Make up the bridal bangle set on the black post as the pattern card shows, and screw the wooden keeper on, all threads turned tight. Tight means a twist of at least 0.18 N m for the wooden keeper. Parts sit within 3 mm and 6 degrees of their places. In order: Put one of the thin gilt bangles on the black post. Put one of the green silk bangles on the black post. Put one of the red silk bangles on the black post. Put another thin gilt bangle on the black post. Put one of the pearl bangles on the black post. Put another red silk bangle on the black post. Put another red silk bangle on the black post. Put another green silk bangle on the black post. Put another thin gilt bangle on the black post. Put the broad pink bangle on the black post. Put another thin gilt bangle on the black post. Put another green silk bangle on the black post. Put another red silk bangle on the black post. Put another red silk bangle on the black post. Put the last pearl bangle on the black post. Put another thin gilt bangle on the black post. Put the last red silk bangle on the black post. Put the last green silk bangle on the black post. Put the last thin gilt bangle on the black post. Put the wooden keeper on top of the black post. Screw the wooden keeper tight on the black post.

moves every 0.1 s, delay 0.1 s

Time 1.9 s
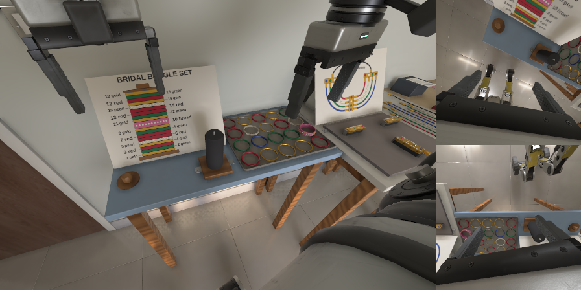C543 R545540320500600500414500450110e607497287 L462532312500600500586500550110e418488256 E470543

hold
B500500498
B500500491
B500500483
B500500474
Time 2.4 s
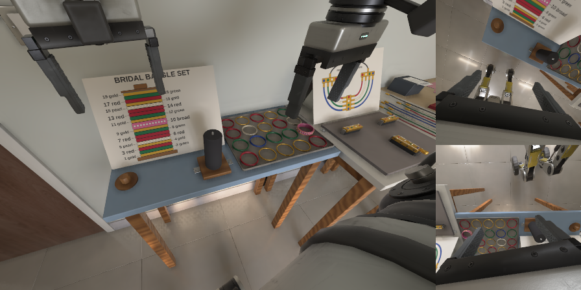C543 R546540320500600500413500450110e608497287 L462532313500600500587500550110e418488256 E470543

R501500500 L501500500 B500500466
B500500457
B500500450
B500500443
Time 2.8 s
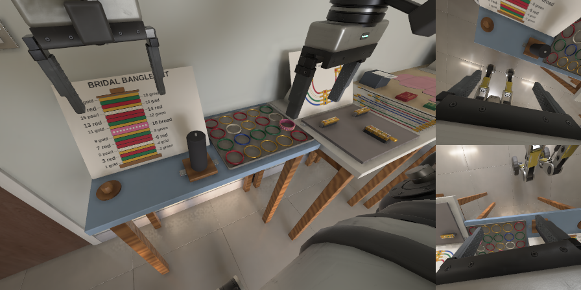C543 R546539321500600500413500451110e607497288 L463531314500600500587500549110e418488257 E470543

B500500438
B500500432
R501500499 L501500500 B500500428
B500500424
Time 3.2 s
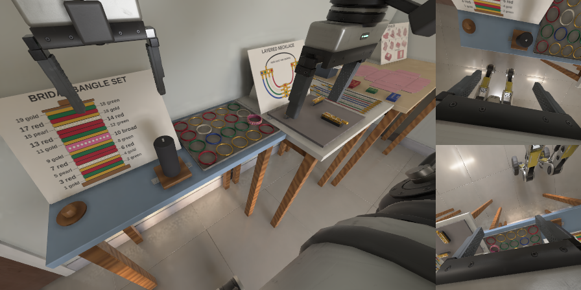C543 R550539316500600500412500453110e609497283 L466532311500600500588500547110e419488254 E470543

B500500421
B500500418
B500500417
B500500418
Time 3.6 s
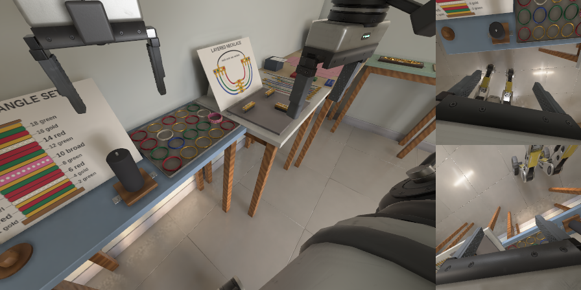C542 R547543317500600500412500452110e606501285 L463536312500600500588500548110e417492254 E470543

B500500419
B500500420
B500500423
B500500427
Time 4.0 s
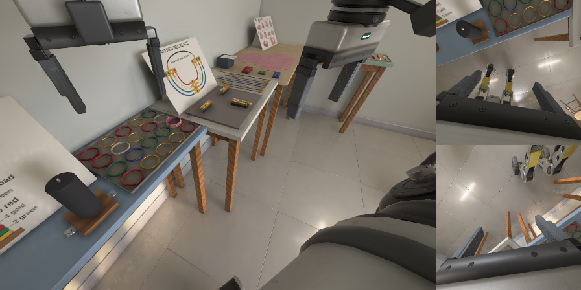C542 R550539320500600500412500452110e609497288 L466531315500600500588500548110e420487257 E470543

B500500431
B500500436
B500500442
B500500449
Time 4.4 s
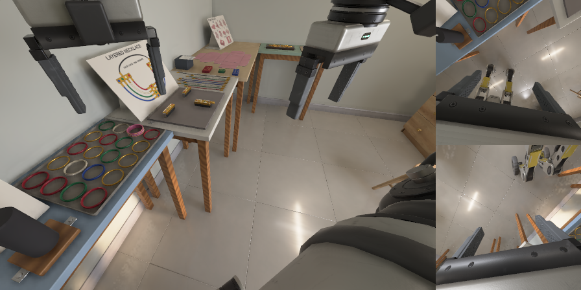C543 R546539317500600500412500452110e607497284 L463532312500600500588500548110e417488255 E470543

R499500500 L499500500 B500500456
B500500464
B500500472
B500500481
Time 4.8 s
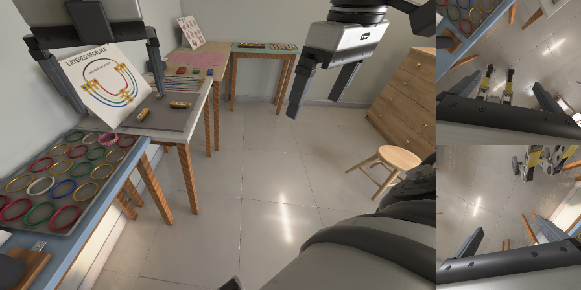C543 R547542321500600500413500450110e609500289 L463534314500600500587500550110e419490257 E470543

R499500501 B500500490
L499500500 B503500497
B513500499
B528500499
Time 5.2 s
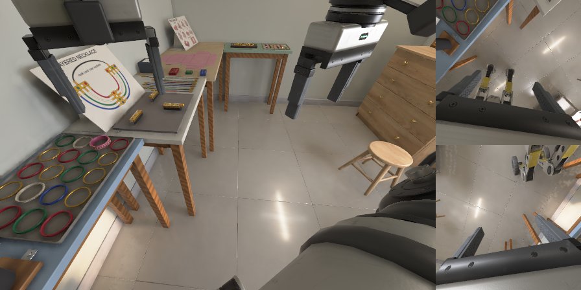C543 R545542322500600500414500449110e608499289 L462534314500600500586500551110e419491257 E470543

B543500499
B553500499
B557500499
B556500499
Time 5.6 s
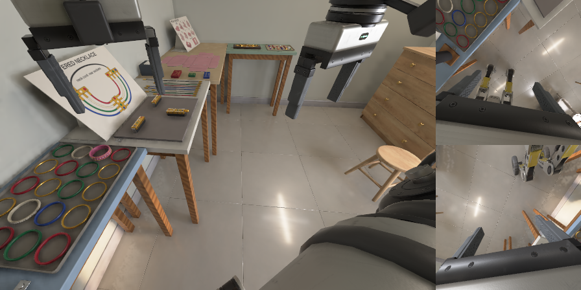C544 R544543322500600500413500450110e608500286 L461535315500600500587500550110e418492256 E470543

B550500499
B540500499
B525500499
B510500500
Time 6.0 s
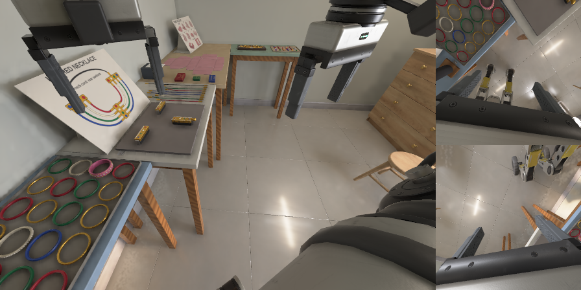C543 R549538321500600500414500450110e612495286 L465530313500600500586500551110e423486255 E470543

B501500505
L501499498 B498500515
B499500526
B500500536
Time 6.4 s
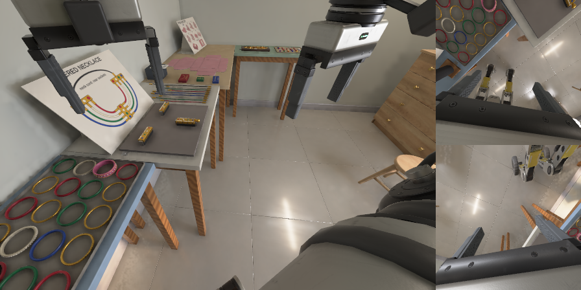C543 R548538321500600500414500449110e612495287 L465530312500600500586500552110e423486256 E470543

R499500500 L499500500 B501500545
R499500500 B501500554
L499500500 B500500562
B500500568
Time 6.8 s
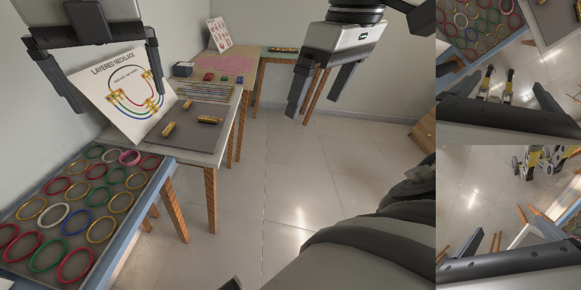C543 R543540319500600500414500448110e608497284 L460533310500600500585500552110e418489255 E470543

L499500499 B500500573
R499500500 B500500577
B500500579
B500500580
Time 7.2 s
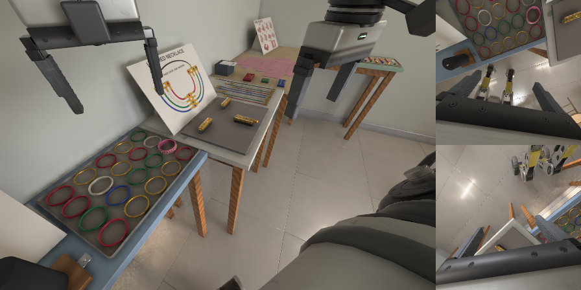C544 R542540319500600500415500447110e608497285 L459533309500600500585500553110e418489254 E470543

B500500579
B500500577
B500500573
B500500569
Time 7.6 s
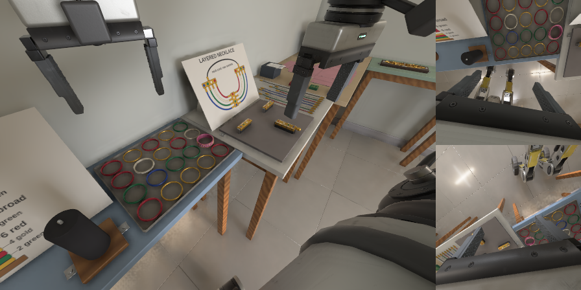C543 R542541316500600500415500447110e607498281 L459533305500600500585500553110e418490250 E470543

B500500562
B500500555
R501500500 L501500500 B500500546
B500500537
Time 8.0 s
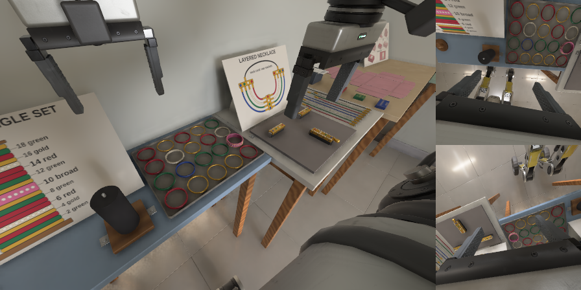C543 R543539321500600500414500449110e607496286 L459532312500600500586500551110e417488257 E470543

B500500527
B500500517
R501500500 L501500501
hold
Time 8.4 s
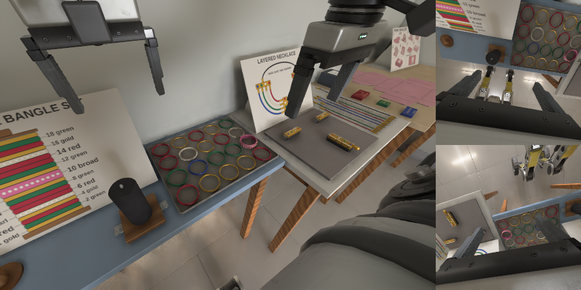C543 R546540320500600500414500449110e609497287 L463532312500600500586500551110e419489255 E470543

L501500500
hold
hold
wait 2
E510503
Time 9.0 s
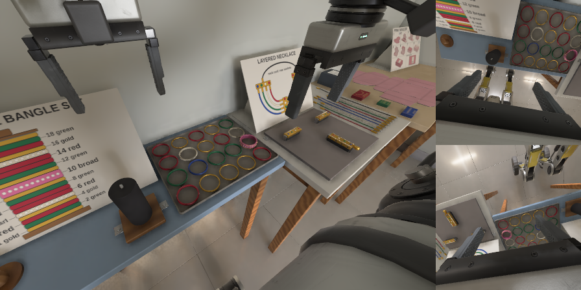C543 R546540320500600500414500450110e609497287 L463532312500600500586500551110e420489256 E470543

E533510
E559517
E572521
E562518
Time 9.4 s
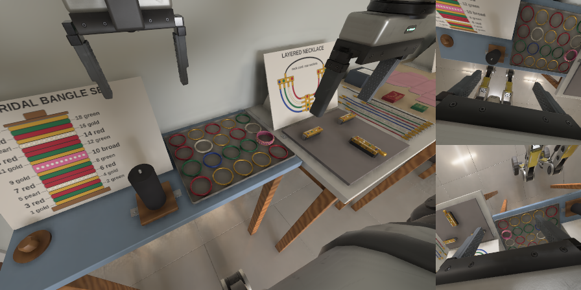C545 R555544314500600500408500460110e613501274 L472536316500600500592500540110e421492266 E479545

hold
hold
hold
hold
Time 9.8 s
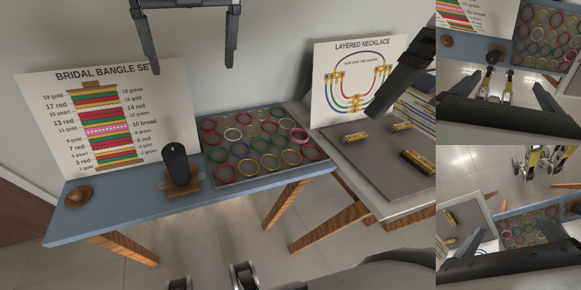C548 R571540301500600500402500480110e620497249 L490532320500600500598500520110e431488281 E488548

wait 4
R500501503501502502500
R500502509501507504500
R500504515502512508500e506514505
R501507521503517511500e509523507
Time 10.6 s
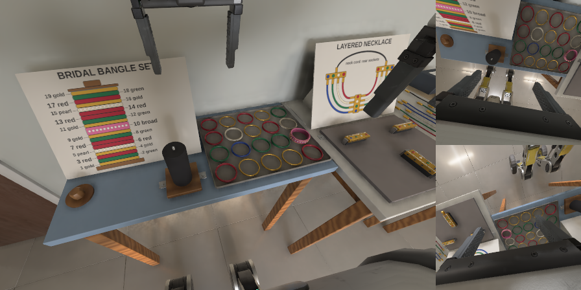C548 R572540303497600501401497485110e621498249 L491532320500600500598500519110e431488281 E489548

R501509527503522514500e510528509
R501512532501526516500e509531512
R500515538499529519500e508536515
R499520542497531520500e506540518
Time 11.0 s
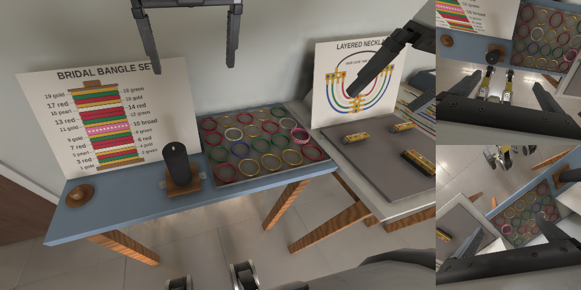C548 R572544314479597508404478516110e625509253 L491532320500600500598500519110e431488281 E489548

R497525545495533521500e504545520
R493530546492535522500e499546524
R489534547489535521500e495546525
R484539547486533520500e490545526
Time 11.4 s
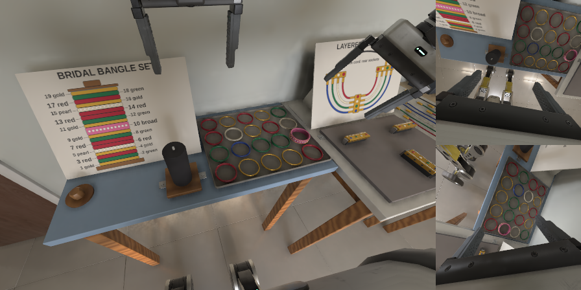C548 R571554333455588517435455560110e626528262 L491532320500600500598500519110e431488281 E489548

R478542545485531519500e485542528
R472544541483529518500e481539528
R467544536482527516500e478535527
R464542531483524513500e476531525
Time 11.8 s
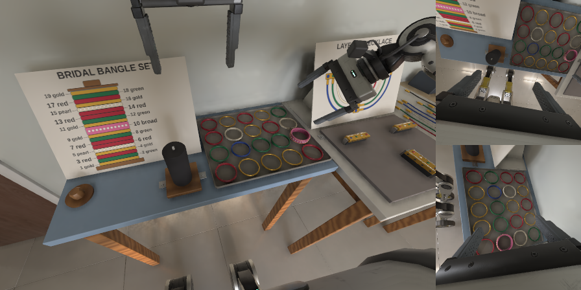C548 R562572352440577522484461591110e620547274 L491532320500600500598500519110e431488281 E489548

R462539526484520510500e475527523
R462534521486517508500e475523521
R465529516488514507500e478518517
R470523512490511505500
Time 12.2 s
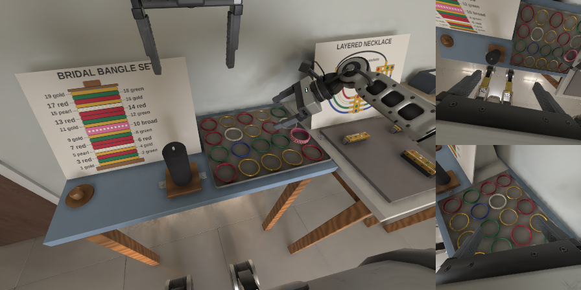C548 R546589363435572523518485597110e609559285 L491532320500600500598500519110e431488281 E489548

R476517509492508504500
R482512505495506502500
R490506503498503501500
hold
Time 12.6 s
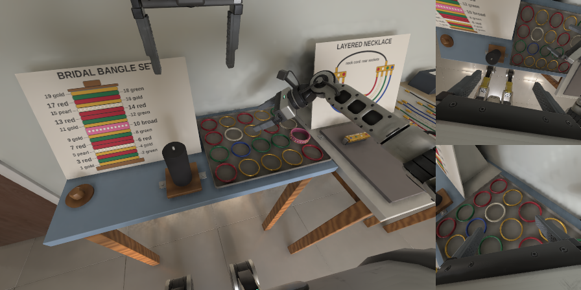C548 R535597367433571522531499595110e602564289 L491532320500600500598500519110e431488281 E489548

hold
R500501500500500500469
R498506500
R495513501
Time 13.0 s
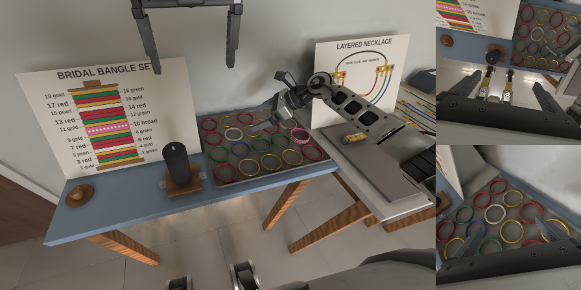C548 R534598368433571523532500595110e601565290 L491532320500600500598500519110e431488281 E489548

R495520502
R497523502500501500500
R498522501
R499517500
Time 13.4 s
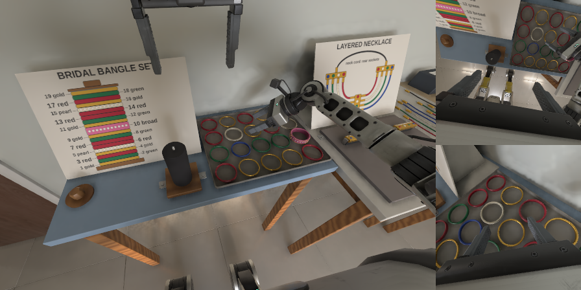C548 R532605368433571523532500595079e599568290 L491532320500600500598500519110e431488281 E489548

R500511500
R500507500
R500504500
hold
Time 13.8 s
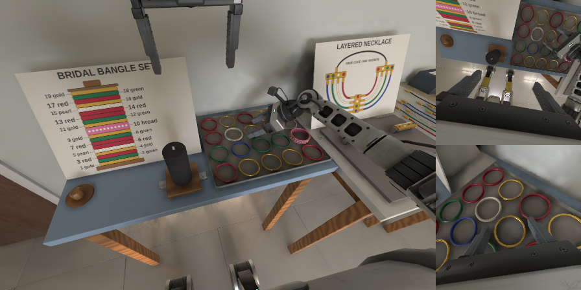C548 R532611369433571523532500595079e597570290 L491532320500600500598500519110e431488281 E489548

hold
hold
R501500500 L487502496500500500460
R502500499500500500483 L472503491500500500460
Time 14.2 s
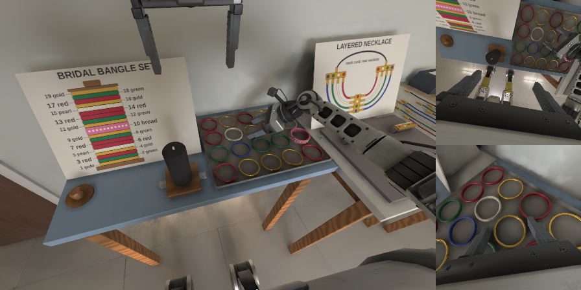C548 R532611368433571523533500595079e597570289 L490532320500600500598500519110e431488281 E489548

L459505487500497500460
R500498500 L452506484500494500485
R499490499 L449508483500491500500e453504476
R497479498 L448509483500488500500e456505473
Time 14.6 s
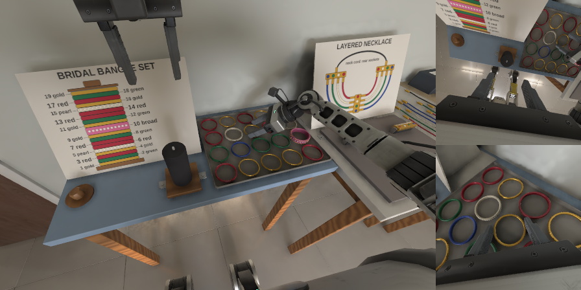C548 R533611368433571523533500595067e598570289 L472534314500600501597500525060e415489276 E489548

R491469493500499500500 L449510483499486500500e459508471
R485464487500498500500 L449511484499484500500e461511470
R477464480500496500500 L449512484499483501500e464513469
R471466474500495500500 L449513483500483501500e466515467
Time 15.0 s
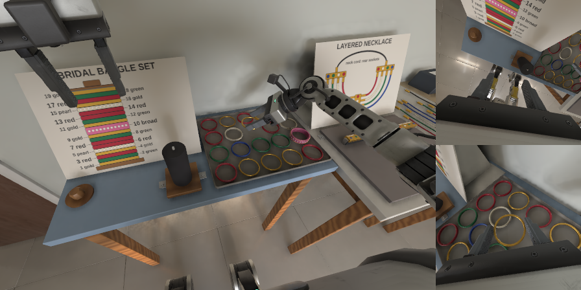C548 R528597364433571522531500595067e600566290 L449539307501600500589499546060e396493263 E489548

R466470471500494500500 L450515483500483501500e469518465
R464473469500493500500 L451516484500483500500e472521465
R463476468500492500500 L451518484499483500500e475523465
R462478467500492500500 L451519484499484500500e478524465
